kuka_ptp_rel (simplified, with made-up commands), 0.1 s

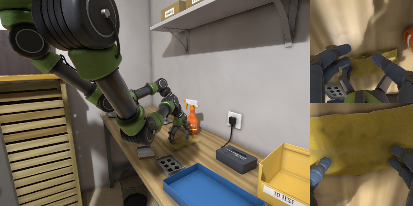R joints -20 29 72 158 67 36, 672 -51 817, -1 0 -100, -97 24 1, 96, tips 0 -59 145, 12 54 147, -12 54 147. L joints -11 40 65 23 -73 158, 715 38 898, -12 -12 -98, 81 -58 -3, 34, tips 0 26 145, 12 -24 146, -12 -25 147. Torso joints 589. Camera -73 -571 1237, 70 67 -22, 69 -73 -2

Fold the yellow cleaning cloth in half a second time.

R: PTP_REL {A1 -0.01, A2 -0.03, A3 0.06, A4 0.00, A5 0.03, A6 0.00}
R: GRIP(101.6)
L: PTP_REL {A1 0.00, A2 -0.03, A3 0.08, A4 -0.01, A5 -0.03, A6 0.02}
L: GRIP(33.8)
